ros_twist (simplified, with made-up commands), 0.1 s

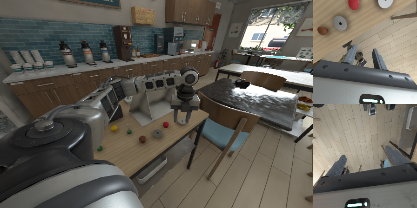R 311 -256 445, 0 0 -100, 0 100 0, 110. L 437 265 155, 0 0 -100, 68 -73 0, 44. Base. Head 48 32. Camera 100 66 480, 57 63 -54, 74 -67 0

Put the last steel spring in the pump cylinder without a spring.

right_twist: {linear: {x: 0.000, y: 0.000, z: 0.000}, angular: {x: 0.00, y: 0.00, z: 0.00}}
right_gripper: {position: 0.110}
left_twist: {linear: {x: 0.107, y: 0.095, z: -0.054}, angular: {x: 0.11, y: -0.11, z: 0.00}}
left_gripper: {position: 0.044}
cmd_vel: {linear: {x: 0.000, y: 0.000}, angular: {z: 0.00}}
head: {pan: 0.00, tilt: 0.00}
